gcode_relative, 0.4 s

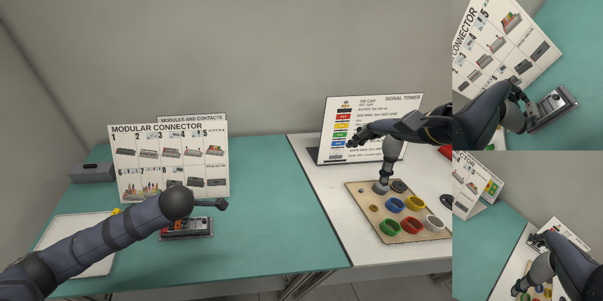R 408 -365 337, 0 0 -100, 100 0 0, 96, tips 15 -12 123, 21 106 124, 4 106 125, -13 107 122, -28 104 102. L 449 90 93, -10 18 -98, -99 1 11, 18, tips 15 -24 124, 15 -69 125, 7 -45 63, -10 -42 56, -22 -42 51. Base. Head -6 43. Camera 133 -9 655, 73 -7 -68, -10 -99 0

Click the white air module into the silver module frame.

T2 G91 G1 X-0.2 Y2.0 Z-15.9 A0.0 B-0.5 C0.1 S2.6
